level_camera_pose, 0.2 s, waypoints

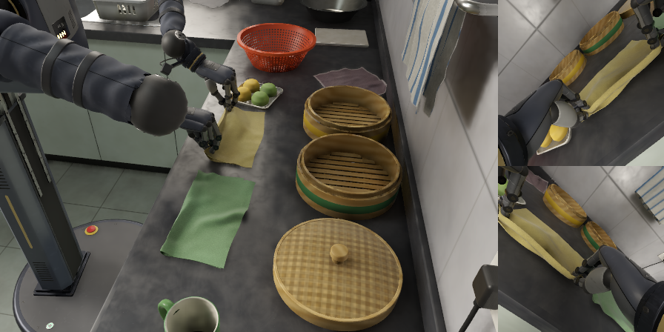R -93 618 839, 30 95 -6, 95 -30 -2, 0, tips 15 38 124, 24 48 125, 6 49 125, -10 42 56, -22 42 51. L -54 620 1039, 30 95 -6, -88 30 36, 0, tips 15 -38 125, 25 -49 125, 6 -48 125, -10 -42 56, -22 -42 51. Base. Camera 648, 0 63 78, 100 0 0
R477655460530595494595470498000t500500500i500500500m500500500r500500500l500500500 L486655510530595494412530536000t500500500i500500500m500500500r500500500l500500500 B500500500

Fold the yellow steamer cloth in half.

R474656460533594493594467499000t505538480i492481490m499484490l501500501 L484657510533594493413534536000t505461479i493519491m497517489
